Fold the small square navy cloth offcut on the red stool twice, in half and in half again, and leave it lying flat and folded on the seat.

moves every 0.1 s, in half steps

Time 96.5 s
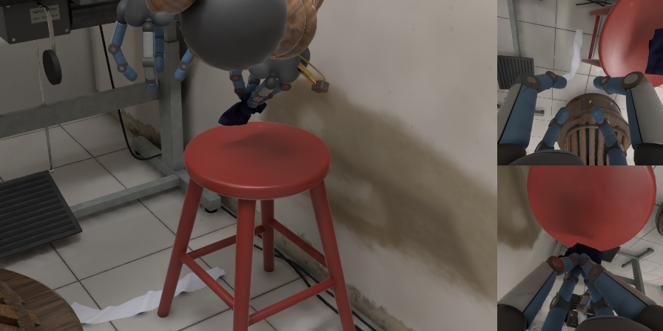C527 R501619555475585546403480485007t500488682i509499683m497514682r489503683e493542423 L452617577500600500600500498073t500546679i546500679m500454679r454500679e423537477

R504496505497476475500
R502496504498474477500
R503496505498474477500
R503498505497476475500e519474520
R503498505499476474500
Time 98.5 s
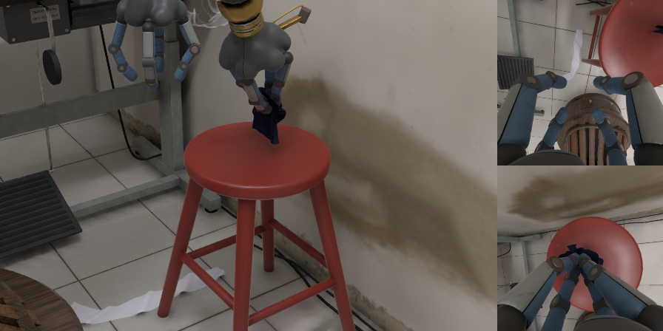C527 R509623560525590537474543413007t500488682i509499683m498514682r489503683e503524437 L452617577500600500600500498073t500546679i546500679m500454679r454500679e423537477

R504510503498474477500
R504508503499474474500
R503512501499478476500
R494520496505486478500
R486528489511496481500
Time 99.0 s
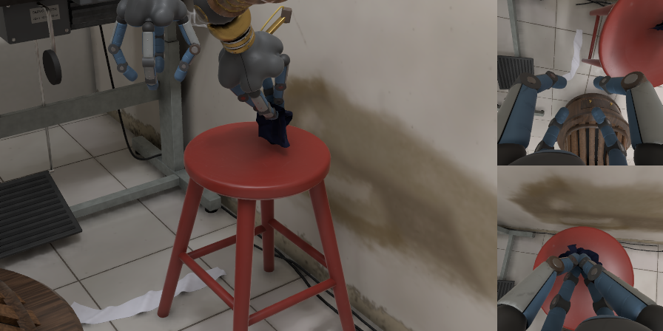C527 R510627561536583543503545411007t500488682i509499683m498514682r489503683e503524438 L452617577500600500600500498073t500546679i546500679m500454679r454500679e423537477

R475532481515500484500
R471534476513500485500
R468532475508500489500
R466530476504500494500
R469528477
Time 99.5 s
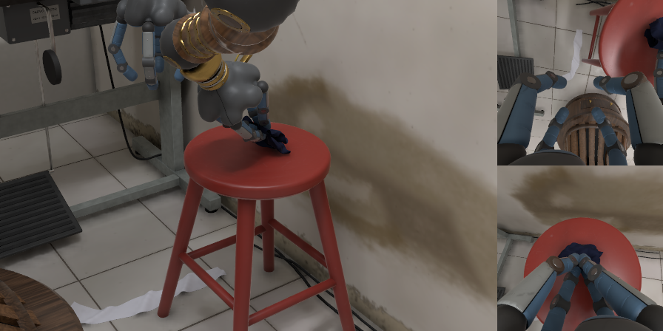C527 R503636555544574550508552415007t500488682i509499683m498514682r489503683e497536431 L452617577500600500600500498073t500546679i546500679m500454679r454500679e423537477

R471526476
R476522478
R479518484
R483514488
R487508491
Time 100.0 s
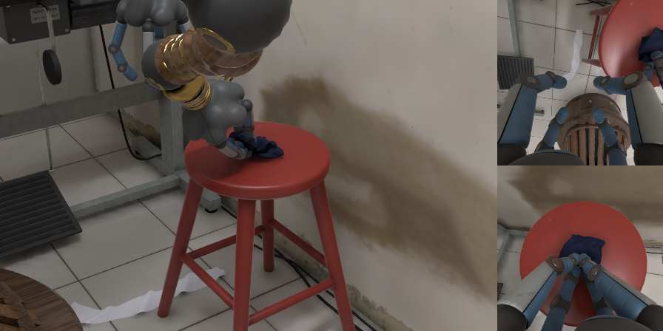C527 R497642550545574550508552415007t500488682i509499683m498514682r489503683e494540428 L452617577500600500600500498073t500546679i546500679m500454679r454500679e423537477

R493502495
hold
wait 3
R498496501i476501487
R497494499t500511493i484501492m502484490r516497491
R497492499t500498496i501501497m502498494r500497494
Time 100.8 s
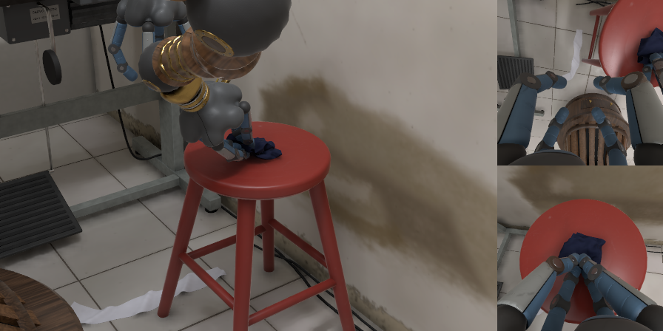C527 R496642549545574550508552415007t500488682i509499683m498514682r489503683e494541427 L452617577500600500600500498073t500546679i546500679m500454679r454500679e423537477

R497494499t500503497i502501498m502493496r504497495
R496494497t500499498i506502496m502499497r498497496
R493494495t500502498i504502495m502497498
R489492492t500495497i509502494m501503497r493497497
R486490489497502504500t500499498i504502496m501500498r497497498
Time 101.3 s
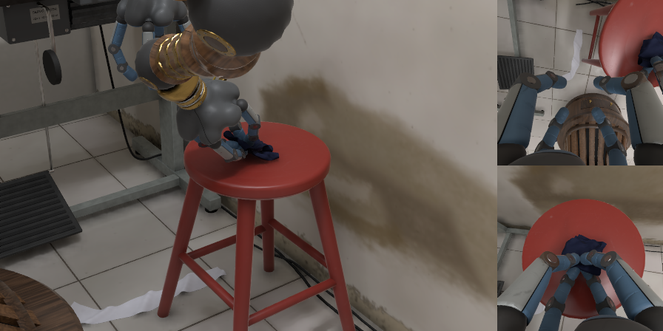C527 R494641548545574550508552415010t500485679i515499678m500514679r486501678e494540426 L452617577500600500600500498073t500546679i546500679m500454679r454500679e423537477

R483484488491502509500t500493499i509502498m500506499r492498499
R481478489485502514500t500490501i510500502m500511501r490500501
R483472493478502519500t500487501i512499503m500514501r487501501
R488468497474502524500i508499503
R495468504473502526500r495501501
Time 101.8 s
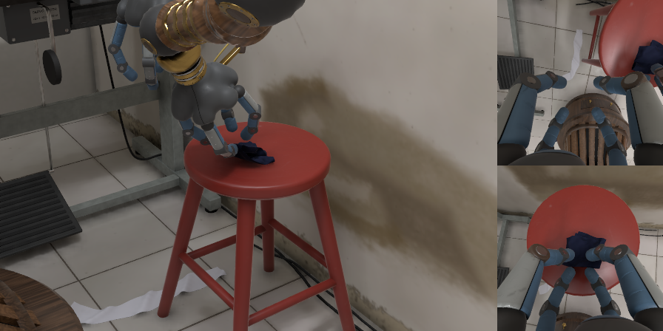C527 R490635545534587537500539408036t500471679i529500678m500527678r472500678e500532430 L452617577500600500600500498073t500546679i546500679m500454679r454500679e423537477

R503472512473502526500i501500501
R510478515474502524500
R513486518474502524500
R513494518476502523500
R512498516477502522500
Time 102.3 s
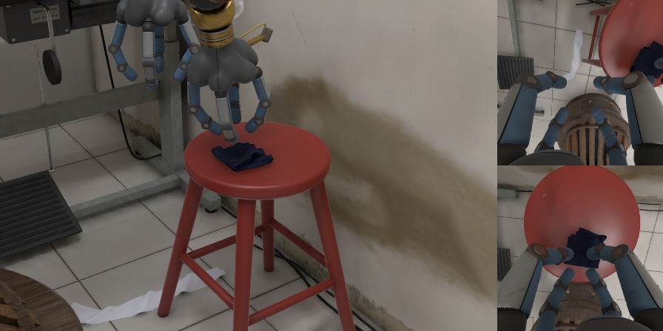C527 R492632548513598514492515401040t500470679i530500679m500530679r470500679e503521444 L452617577500600500600500498073t500546679i546500679m500454679r454500679e423537477

R509504514476500520500
R508504512480500519500
R503502507489500510500
hold
R498498501500500500500
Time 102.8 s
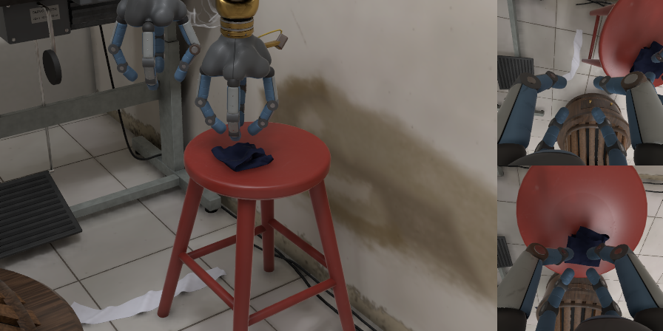C527 R493633550500600500491500400040t500470679i530500679m500530679r470500679e499520455 L452617577500600500600500498073t500546679i546500679m500454679r454500679e423537477

R500498500
hold
R500500496t500502500i497500500m500498500r503500500
R509502487499502498500t500501499i497500499m500498499r502500499
R520504477498504496500t500505498i492500497m500493497r507500497
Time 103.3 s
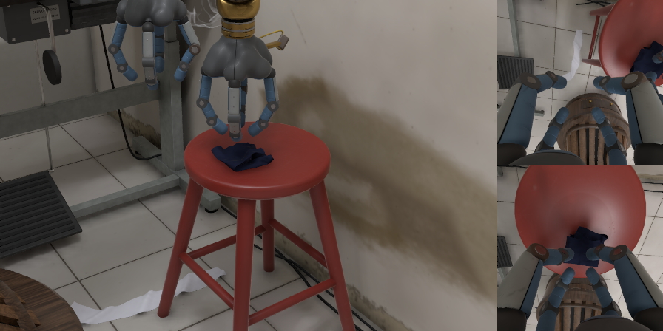C527 R494633549500600499490499401038t500471678i528500679m500529678r472500679e499520454 L452617577500600500600500498073t500546679i546500679m500454679r454500679e423537477

R528508466496504497500t500503500i497500500m500497500r503500500
R533508462496504497500t500502500i496500499m500497499r504500499
R532508465496504495500t500504498i492500496m500493497r508500497
R524508471496504497500t500499501i500500501m500501501r499500501
R512516483t500502499i497500499m500498499r502500499
